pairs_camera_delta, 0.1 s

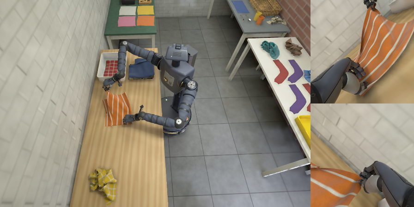R -453 -130 1573, -29 58 76, -92 4 -38, 0, tips 16 49 121, 22 57 125, 4 53 124, -13 52 122, -28 53 109. L -252 161 1557, -23 49 84, 96 24 13, 16, tips 15 -31 124, 21 -62 125, 4 -62 125, -12 -63 122, -28 -65 109. Base. Camera 1423, -1 -53 -85

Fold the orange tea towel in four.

R: position x=+2 y=-4 z=-1 rotation rx=+0.1 ry=+0.1 rz=+0.4 thumb thumb_x=+2 thumb_y=+21 thumb_z=-11 index index_x=-2 index_y=-17 index_z=-7 middle middle_x=+0 middle_y=-5 middle_z=-2 ring ring_x=+0 ring_y=+0 ring_z=+0 little little_x=+0 little_y=+0 little_z=+0 | L: position x=+0 y=+1 z=+1 grip=+2 thumb thumb_x=+1 thumb_y=+1 thumb_z=+1 index index_x=+0 index_y=+0 index_z=+0 middle middle_x=+0 middle_y=+0 middle_z=+0 ring ring_x=+0 ring_y=+0 ring_z=+0 little little_x=+0 little_y=+0 little_z=+0 | base forward=+0 left=+0 turn_left=+0.0
